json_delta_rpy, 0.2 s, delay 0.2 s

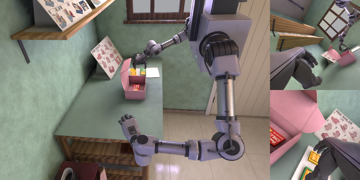R 392 -510 900, 0 0 -100, 100 0 0, 75, tips 15 2 124, 25 91 126, 5 92 126, -15 92 122, -37 91 108. L 420 241 972, 33 -72 -62, -26 56 -79, 36, tips 15 -21 124, 23 -72 125, 5 -73 125, -13 -73 122, -34 -73 109. Base. Camera 326 886 1653, 7 -81 -58, -100 -6 -4

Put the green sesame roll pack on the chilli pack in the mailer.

{"right": {"position": {"x": -8.6, "y": -20.5, "z": -7.9}, "rotation": {"roll": 0.2, "pitch": 0.2, "yaw": 0.7}}}
